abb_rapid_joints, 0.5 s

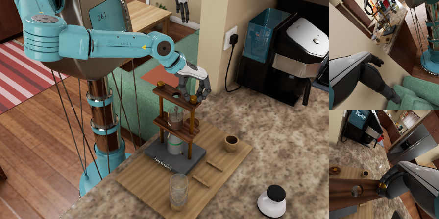R joints 100 47 -111 97 79 -40 20, 533 -196 332, 4 -4 -100, 81 59 1, 16, tips 15 30 124, 21 60 125, 3 62 125. L joints 75 115 -108 105 134 -48 -90, 200 510 244, 0 0 -100, -64 77 0, 96, tips 15 12 123, 21 -106 124, 4 -106 125. Torso joints 581. Base. Camera 772 -912 938, -32 68 -66, 91 42 -1
T_ROB_R: MoveAbsJ [99.7,47.1,-111.0,96.7,79.4,-39.6,19.6], vmax, fine, tool0;
T_ROB_R: g_MoveTo 15.9;
T_ROB_R: Set_thumb [14.8,30.2,124.0];
T_ROB_R: Set_index [20.9,60.0,125.5];
T_ROB_R: Set_middle [3.5,62.1,125.2];
T_ROB_L: MoveAbsJ [75.0,115.3,-107.6,104.6,133.7,-48.0,-89.6], vmax, fine, tool0;
T_ROB_L: g_MoveTo 96.0;
T_ROB_L: Set_thumb [15.2,12.0,123.1];
T_ROB_L: Set_index [21.2,-105.7,124.2];
T_ROB_L: Set_middle [4.1,-106.2,125.3];
Set_torso [581.3];
Set_base [0.0,0.0,0.0];

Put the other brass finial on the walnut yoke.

T_ROB_R: MoveAbsJ [97.0,41.2,-106.5,102.2,54.5,-65.3,74.7], vmax, fine, tool0;
T_ROB_R: g_MoveTo 0.7;
T_ROB_R: Set_thumb [15.6,41.4,121.0];
T_ROB_R: Set_index [20.5,54.7,124.0];
T_ROB_R: Set_middle [3.9,56.2,122.7];
T_ROB_L: MoveAbsJ [74.9,115.5,-107.2,104.8,133.6,-48.2,-89.4], vmax, fine, tool0;
Set_torso [579.6];
Set_base [0.0,-0.1,0.0];
